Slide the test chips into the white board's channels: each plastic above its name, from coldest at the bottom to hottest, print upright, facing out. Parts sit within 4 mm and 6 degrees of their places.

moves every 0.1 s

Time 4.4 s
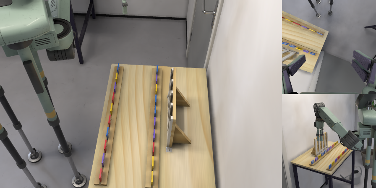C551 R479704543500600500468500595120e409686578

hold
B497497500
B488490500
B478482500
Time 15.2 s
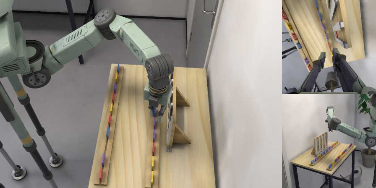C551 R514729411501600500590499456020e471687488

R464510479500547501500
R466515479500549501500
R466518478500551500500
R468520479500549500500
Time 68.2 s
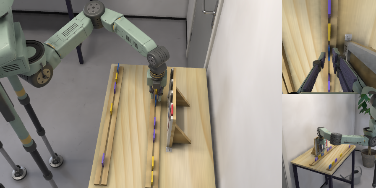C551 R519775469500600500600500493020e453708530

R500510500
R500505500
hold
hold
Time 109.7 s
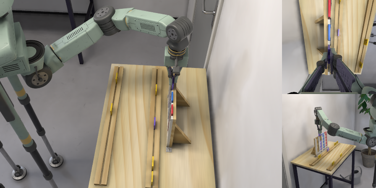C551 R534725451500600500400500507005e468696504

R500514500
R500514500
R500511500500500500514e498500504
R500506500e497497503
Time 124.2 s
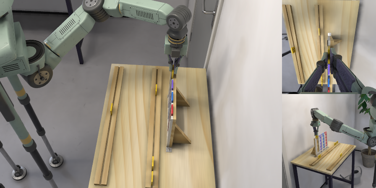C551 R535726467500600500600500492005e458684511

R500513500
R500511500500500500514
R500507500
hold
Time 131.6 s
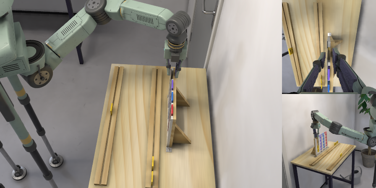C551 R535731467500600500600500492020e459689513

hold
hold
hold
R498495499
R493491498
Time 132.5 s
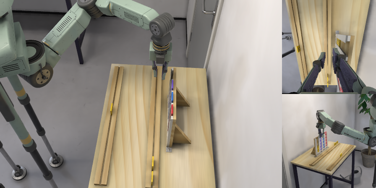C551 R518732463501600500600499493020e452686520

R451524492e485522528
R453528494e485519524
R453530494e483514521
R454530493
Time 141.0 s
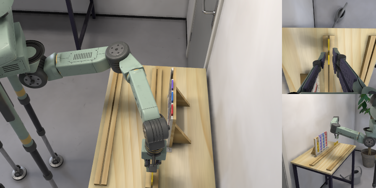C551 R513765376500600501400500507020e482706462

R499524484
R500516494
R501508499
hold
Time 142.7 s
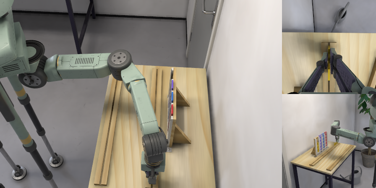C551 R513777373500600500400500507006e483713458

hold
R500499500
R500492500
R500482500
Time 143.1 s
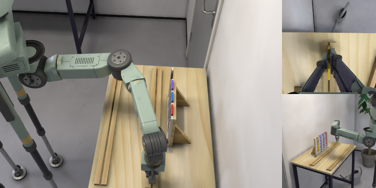C551 R513776373500600500400500507005e483712458

R498470501
R496462504
R497461515
R500465527
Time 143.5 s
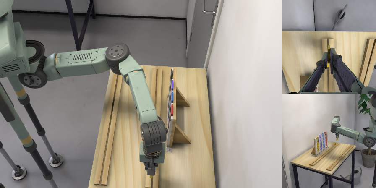C551 R511761376501600500400501507005e481705461

R503470538
R505475544
R506478547
R506479549
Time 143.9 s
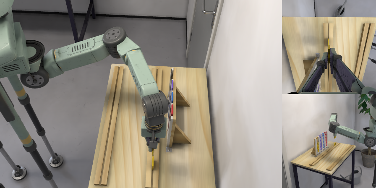C551 R513749394501600500400501507005e479699477

R506479548
R506479548
R506479548
R506479547
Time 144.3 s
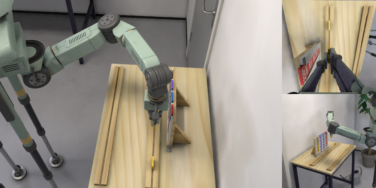C551 R516740416500600500400500507005e473695494

R507479547
R507479548
R507479548
R507479548
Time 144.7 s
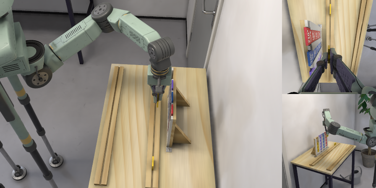C551 R519730437500600500400500507005e466692506

R510479548
R513481546
R520484541
R526487536
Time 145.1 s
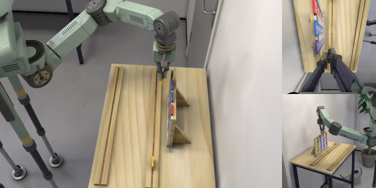C551 R525722457500600500400500507005e460690513

R527494528
R523501520
R515507511
R506511503
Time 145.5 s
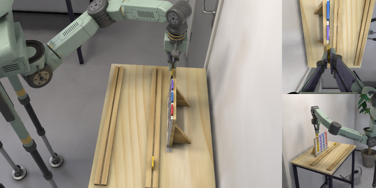C551 R534721467499600500400499507005e462691511

R502508500
hold
hold
hold
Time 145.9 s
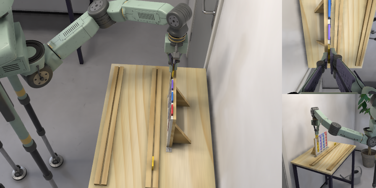C551 R535723467500600500400500507005e462692511

R499504499
R499508499
R500511499
R500513499
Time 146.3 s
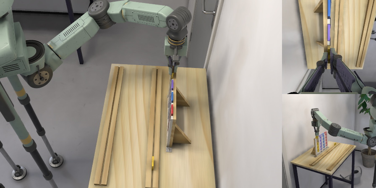C551 R535727466500600500400500507005e462693512

R500513500
R501512500499500500514
R500507500
R500502501
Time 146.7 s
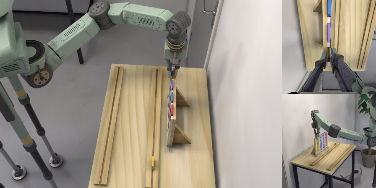C551 R535731466500600500400500507016e462696514

hold
R500500500
hold
hold
R500492500
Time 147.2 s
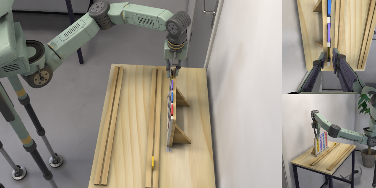C551 R535731466500600500400500507020e462696514

R499485499
R493484494
R486490488
R476498479
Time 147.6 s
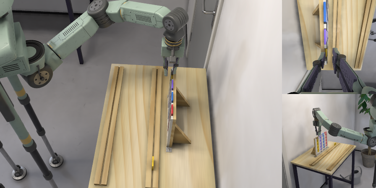C551 R530725462500600500400500507020e462693513

R467505470
R470512462
R477517457
R486522454
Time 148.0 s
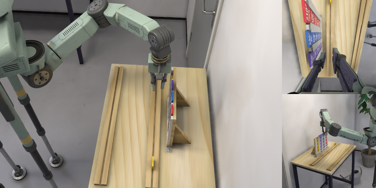C551 R519731445500600500400500507020e462693513

R492525453
R495526454
R496527453
R497526454
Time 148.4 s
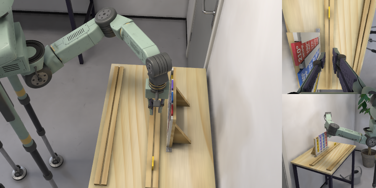C551 R516743424500600500400500507020e470696502

R496526454
R496527453
R497527453
R497527455
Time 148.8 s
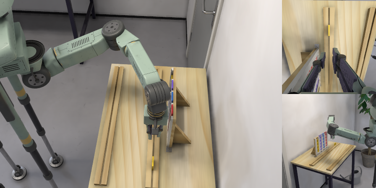C551 R515755404500600500400500507020e477701488

R497528456
R497530463
R498529473
R499524486
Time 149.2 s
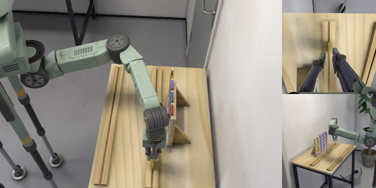C551 R514768389500600500400500507020e481707474

R500517495
R500508499
hold
hold
hold
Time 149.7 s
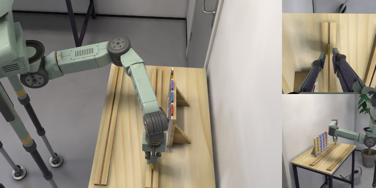C551 R514771389500600500400500507020e482709474

R500509500e502508499
R500517500
R500516500
R500510500
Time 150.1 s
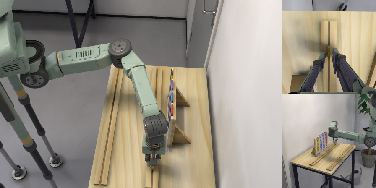C551 R514776389500600500400500507020e482713474

R500505500
hold
hold
R500499500500499500480
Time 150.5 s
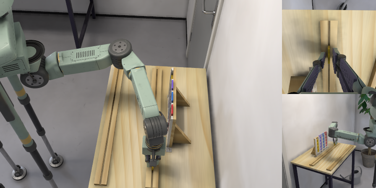C551 R514777389500600500400500507020e483713474

hold
R500500500
hold
hold
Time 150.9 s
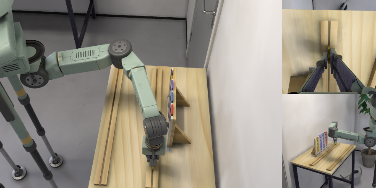C551 R514777389500600500400500506006e483713474

hold
R500499500
R500492500
R499482500
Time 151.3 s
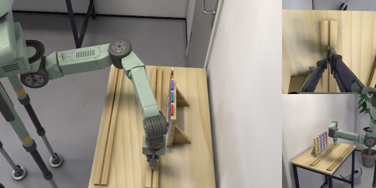C551 R514776389500600500400500506005e482713474

R497470501
R496462503
R498460513
R500463525
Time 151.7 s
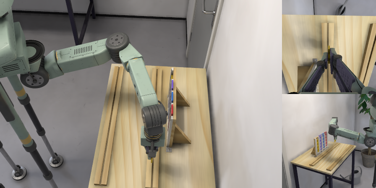C551 R512761391500600500400501506005e481705476

R503468535
R505472542
R506475544
R507475545501501500500
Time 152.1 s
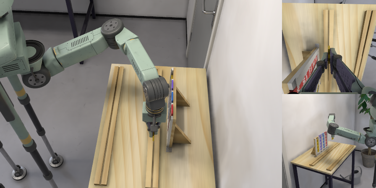C551 R514748409500600499400500506005e476699490

R507476544
R507475545
R506476545
R506476545
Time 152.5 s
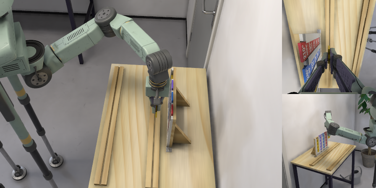C551 R517737429501600500400501507005e469695503

R507476544
R508476544
R511477544
R514478542
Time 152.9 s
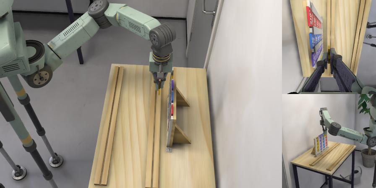C551 R521726448500600500400500507005e462692512

R521481539
R526486535
R526495526
R523502519
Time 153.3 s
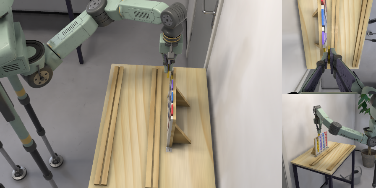C551 R531720464500600500400500507005e461691512

R515508511
R506510504
R501507500
hold
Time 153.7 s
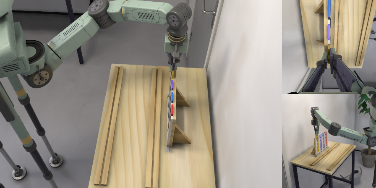C551 R535723467500600500400500507005e462692512

R500501500
hold
R500500500
hold
R500502499
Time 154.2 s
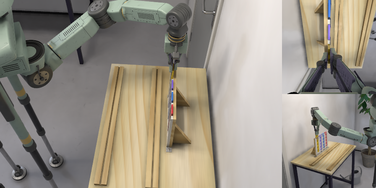C551 R535723467500600500400500507005e462692512

R500505499
R500510499
R500513500
R500514500
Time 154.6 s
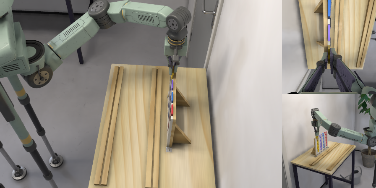C551 R535727466500600500400500507005e462694513

R500513500
R500509500500500500514
hold
hold
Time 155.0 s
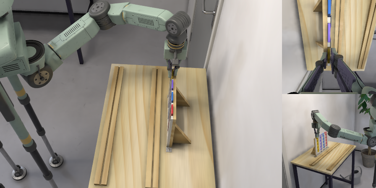C551 R535731466500600500400500507013e463696514

R500500500
hold
hold
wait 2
R500492500500500500530
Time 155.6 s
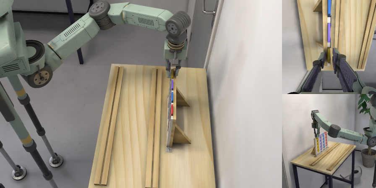C551 R535731466500600500400500507020e463696514

R499483501
R494480505
R487481510
R475485520
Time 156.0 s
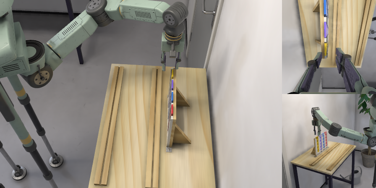C551 R531722469501600500400501507044e460692515

R465488527
R464491529
R468494525
R477497517
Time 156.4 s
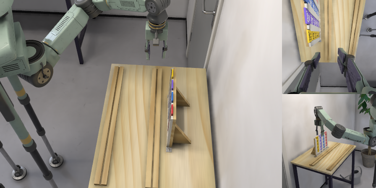C551 R516719481501600500400501507050e447691527

R486498511
R493499506
hold
hold
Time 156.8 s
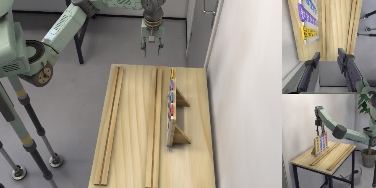C551 R514718483501600500400501507050e444691530

hold
hold
hold
hold
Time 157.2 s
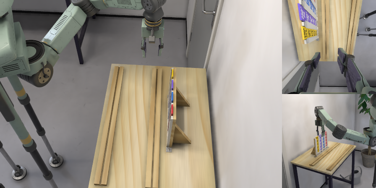C551 R514718483500600500400500507050e444691530

hold
hold
hold
hold
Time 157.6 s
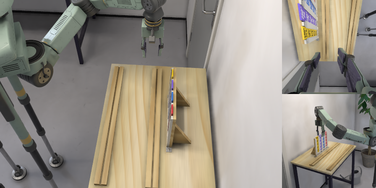C551 R514718483500600500400500507050e444691530

done
